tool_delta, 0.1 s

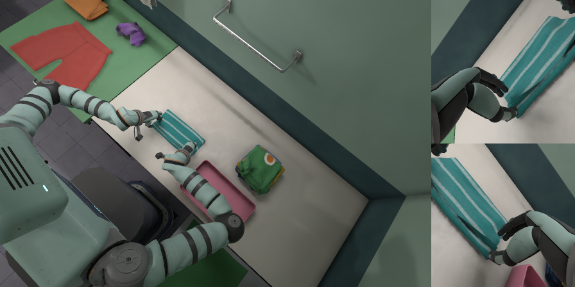R -24 991 278, 2 100 2, 54 -3 84, 32, tips 13 18 104, 18 61 105, 3 62 105. L -179 990 410, 3 100 2, -74 4 -67, 32, tips 13 -18 104, 18 -62 105, 3 -62 105. Base. Camera 1037, 9 95 31, 100 -10 0

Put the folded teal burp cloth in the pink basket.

R501499513497500501501t500499500i500501500m500500500 L501501513504500499501t500501500i500499500m500500500 B500500500
